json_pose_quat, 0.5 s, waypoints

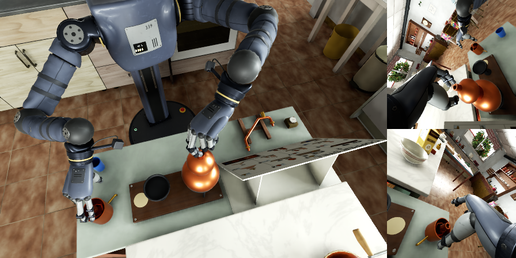R 577 -361 172, 11 -15 -98, 88 -44 16, 96, tips 15 -12 123, 23 106 124, 6 107 126, -10 40 66, -21 39 59. L 639 -19 321, 31 -10 -94, -11 98 -14, 30, tips 14 -25 124, 24 -69 125, 6 -70 125, -10 -41 62, -22 -40 55. Camera 854 -148 834, -46 21 -86, 45 89 -2
{"right": {"position": [0.577, -0.361, 0.172], "rotation": [0.090, 0.848, 0.522, 0.007], "gripper": 0.096, "thumb": [0.015, -0.012, 0.123], "index": [0.023, 0.106, 0.124], "middle": [0.006, 0.107, 0.126], "ring": [-0.010, 0.040, 0.066], "little": [-0.021, 0.039, 0.059]}, "left": {"position": [0.639, -0.019, 0.321], "rotation": [0.155, -0.067, 0.984, -0.060], "gripper": 0.030, "thumb": [0.014, -0.025, 0.124], "index": [0.024, -0.069, 0.125], "middle": [0.006, -0.070, 0.125], "ring": [-0.010, -0.041, 0.062], "little": [-0.022, -0.040, 0.055]}}

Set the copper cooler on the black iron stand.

{"right": {"position": [0.571, -0.395, 0.146], "rotation": [0.075, 0.888, 0.452, -0.026], "ring": [-0.010, 0.040, 0.065], "little": [-0.021, 0.039, 0.060]}, "left": {"position": [0.618, 0.085, 0.291], "rotation": [0.164, -0.211, 0.961, -0.076], "thumb": [0.015, -0.025, 0.124], "index": [0.024, -0.069, 0.126], "middle": [0.006, -0.069, 0.125], "ring": [-0.010, -0.041, 0.065], "little": [-0.021, -0.040, 0.058]}}
